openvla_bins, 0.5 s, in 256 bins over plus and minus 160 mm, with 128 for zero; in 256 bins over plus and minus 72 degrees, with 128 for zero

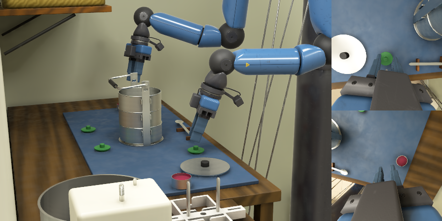R -118 -117 1919, -18 98 7, -68 -18 71, 22. L 85 71 1517, -33 92 22, -5 -25 97, 32. Base. Camera 523, -1 -97 -26

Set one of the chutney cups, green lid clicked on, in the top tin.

128 128 128 128 128 128 60 128 137 130 128 128 128 87 128 128 128
